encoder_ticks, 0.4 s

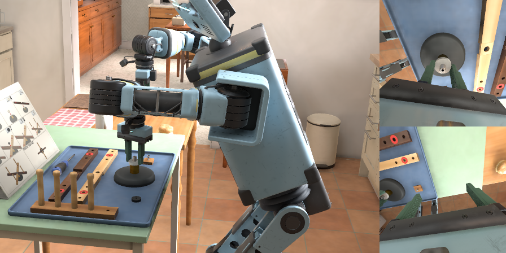R joints 133 66 -98 126 -80 92 -121, 399 -296 203, 0 0 -100, 0 -100 0, 110. L joints 120 13 -106 112 89 -74 -14, 375 2 76, 0 0 -100, 92 -38 0, 36. Torso joints 417. Base. Camera 46 1662 759, 8 -95 -32, -99 -10 4
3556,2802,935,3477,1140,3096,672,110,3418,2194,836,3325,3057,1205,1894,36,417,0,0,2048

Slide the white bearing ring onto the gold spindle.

3556,2802,935,3477,1140,3096,672,110,3416,2193,834,3324,3054,1206,1895,49,417,0,0,2048
